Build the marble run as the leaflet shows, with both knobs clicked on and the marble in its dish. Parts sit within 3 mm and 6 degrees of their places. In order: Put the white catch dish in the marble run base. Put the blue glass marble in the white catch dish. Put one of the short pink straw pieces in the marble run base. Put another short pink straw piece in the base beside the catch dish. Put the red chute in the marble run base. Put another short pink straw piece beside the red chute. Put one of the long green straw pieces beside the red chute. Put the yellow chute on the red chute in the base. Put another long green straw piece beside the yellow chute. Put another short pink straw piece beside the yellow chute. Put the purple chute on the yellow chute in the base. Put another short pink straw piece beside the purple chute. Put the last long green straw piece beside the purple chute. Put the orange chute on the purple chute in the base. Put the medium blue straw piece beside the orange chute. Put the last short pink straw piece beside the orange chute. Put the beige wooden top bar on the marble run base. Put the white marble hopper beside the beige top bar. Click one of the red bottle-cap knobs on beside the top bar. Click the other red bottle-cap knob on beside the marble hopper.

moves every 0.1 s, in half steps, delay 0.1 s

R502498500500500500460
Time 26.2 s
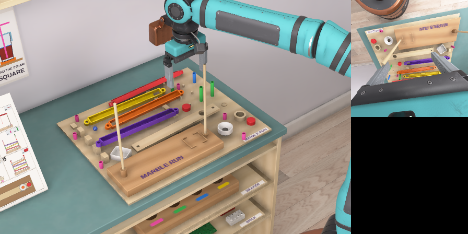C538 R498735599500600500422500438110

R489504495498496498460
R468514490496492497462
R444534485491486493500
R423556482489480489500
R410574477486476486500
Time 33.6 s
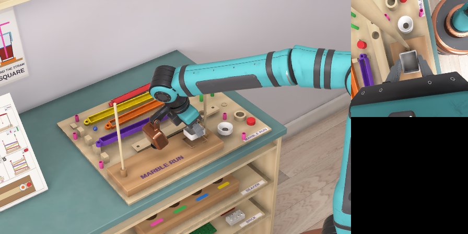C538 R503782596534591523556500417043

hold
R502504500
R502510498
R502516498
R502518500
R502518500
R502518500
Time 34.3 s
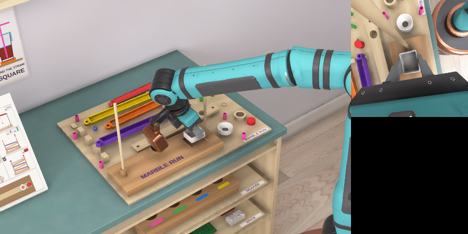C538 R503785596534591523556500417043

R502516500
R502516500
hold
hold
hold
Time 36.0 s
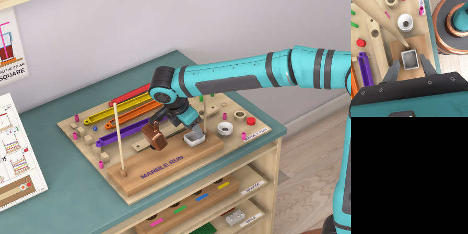C538 R501780594532592524559500419054

R422490488491470509478
R403500511489464511500
R392504534489460511500
R383504550487458512500
R380504554485458512500
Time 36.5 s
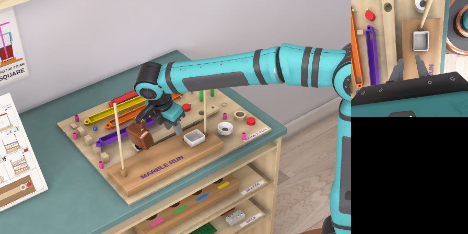C538 R482780597520595523576500435032

R378502556485456512500
R378504556485456512500
R378506556485456510500
R378508554485456508500
R378510552483456508500
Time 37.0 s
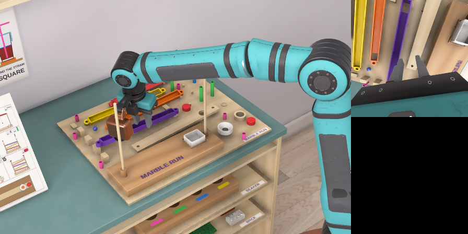C538 R461781607509598517591499457032

R377512548483456506500
R379514548483456506500
R379518544484456504500
R382520542484456504500
R396518534484462504500
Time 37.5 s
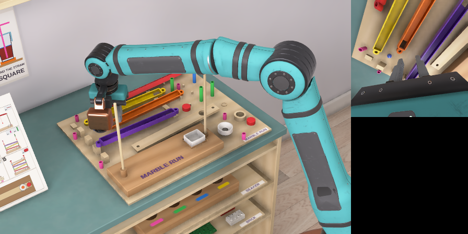C538 R436784616502600507599499486032

R417516527488470502500
R444510519492478501500
R469504510
hold
hold
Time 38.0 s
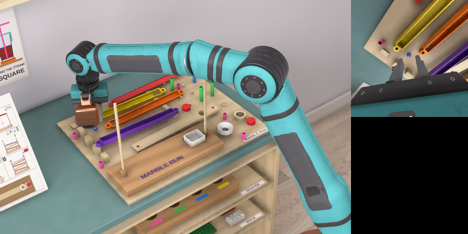C538 R422787621501600501600499504032

hold
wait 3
R502512500
R502526500
R502538500
R504538499
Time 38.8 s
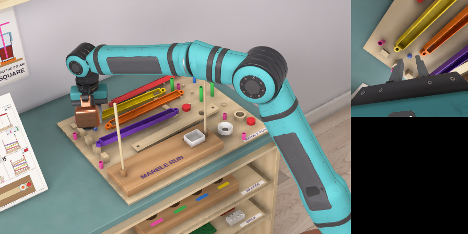C538 R422789621500600501600500504032

R504536499
R504530499
R502520500
hold
hold
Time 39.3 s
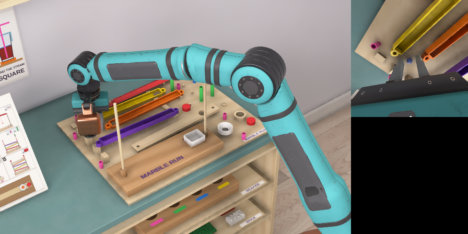C538 R422796621500600501600500504032

hold
R502498500498500502479
hold
hold
R502496500500500500500
hold
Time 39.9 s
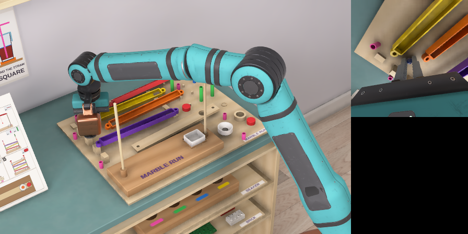C538 R422797621500600500600501504015

R502496500500500500495
hold
hold
R504476499
R508456497
R525446493504498499500
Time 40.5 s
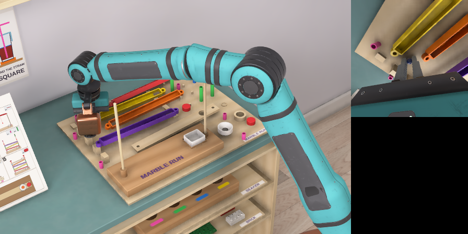C538 R422795621500600500600500504014

R549450486508494501500
R579456475512488500500
R605458468514484502500
R620460460516482502500
R627464453518480502500
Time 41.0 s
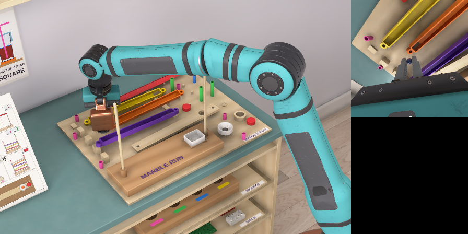C538 R436786616498600507599501512014

R628470445518480502500
R627476437519478504500
R624482431519480504500
R624484427519480504500
R624488429519480504500
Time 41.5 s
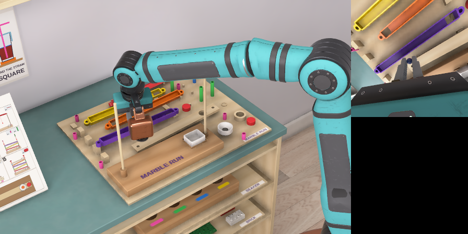C538 R458782606495598519597501525014

R627488435519478506500
R630490447517478506500
R636490462517478508500
R637492480517480508500
R632494495517480508500
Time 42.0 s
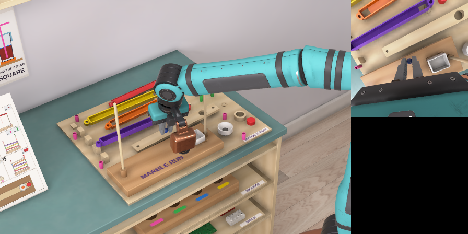C538 R483780595487595529592501539014

R612494506515484506500
R586496509511488505500
R553498507
R527498505
hold
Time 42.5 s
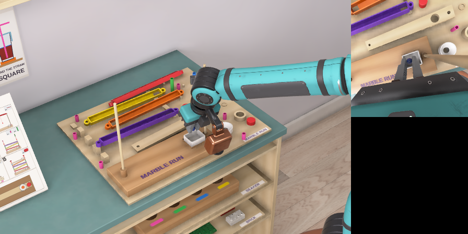C538 R501780595480591536588501547014

hold
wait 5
R502504500
R502512500
R502518500
R500520498
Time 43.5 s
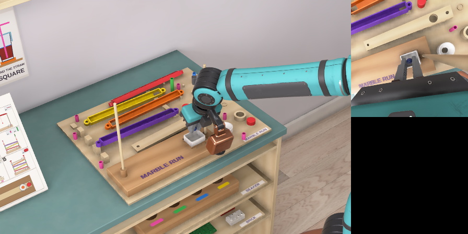C538 R502780596481591536588500547014

R500520498
R502520498
R502520500
R502520500
R502520500
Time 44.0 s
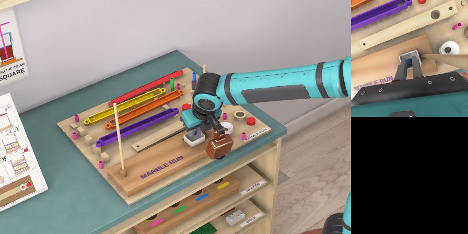C538 R502785596481591536588500547014

R502518498
R502512498
hold
hold
hold
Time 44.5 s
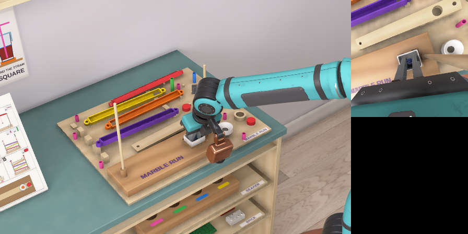C538 R502788596481591536588500547014

hold
R502498500500500500510
R502498500500500500505
hold
hold
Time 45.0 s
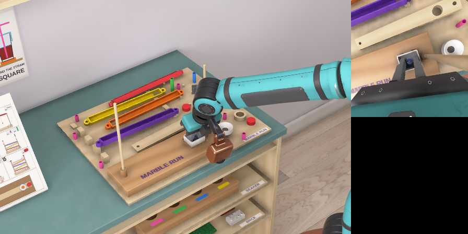C538 R502788596481591536588500547019

R502486498
R502464498
R499448492500502500500
R493446479500504500500
R491458465500510500500
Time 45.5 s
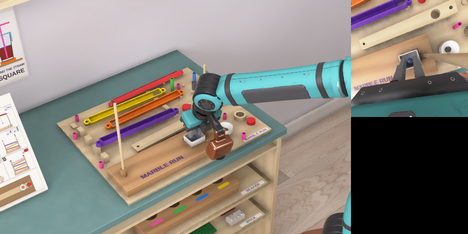C538 R502783595481591536588500547019

R496476454500514500500
R519490459500518500509
R551500475500520500500
R586506491500522500500
R615510503500526500500
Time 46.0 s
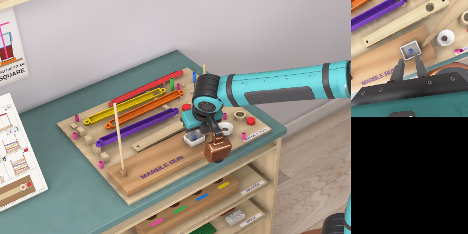C538 R506780588485591538593500536028

R631512513500530500500
R638514522500532500500
R632516539500534500500
R621518559500534500500
R598520568502530498500
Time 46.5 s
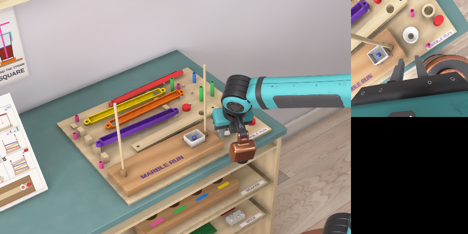C538 R531783594493591540599501516028

R571516567502524498500
R545512551502518498500
R522504531
R510500515
hold
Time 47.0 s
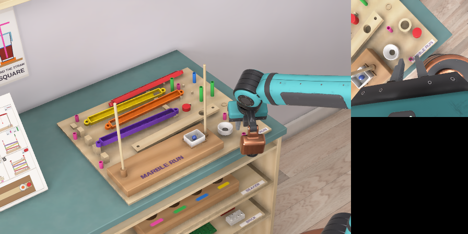C538 R541786603498591541600500504028

hold
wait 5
R498500498
hold
hold
hold
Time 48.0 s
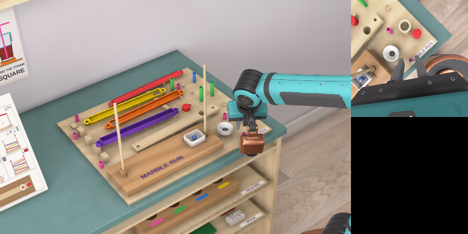C538 R540786603499591541600500504028

hold
R502512498
R501526496
R501536496
R502538498
R502534498
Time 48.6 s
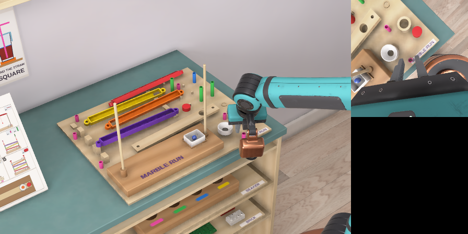C538 R541791603499591541600500504028

R500528498
R502518498
R502510498
hold
hold
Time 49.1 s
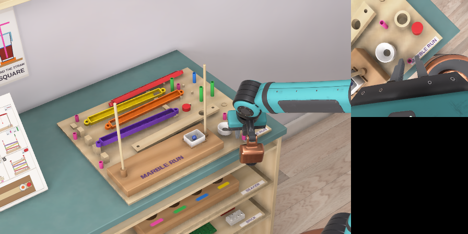C538 R541795603499591541600500504028

R500498500500500500480
hold
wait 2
R502498498
R502498498500500502495
hold
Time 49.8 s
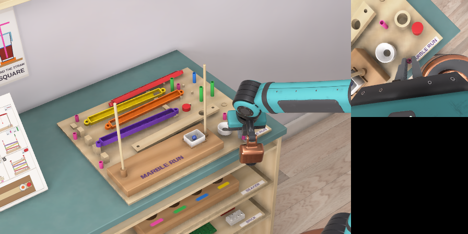C538 R540795603499591541600500504013

hold
hold
R500476498
R496454497
R480434488500502500500
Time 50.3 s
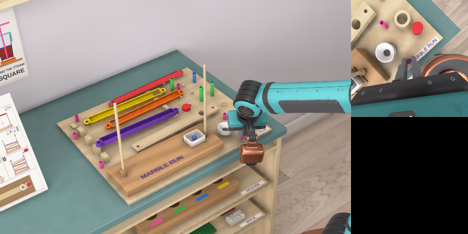C538 R541794603498591541600500504013

R459428477500504500500
R435420466500508500500
R418416456500510500500
R407412452500510500500
R400410448500510500500
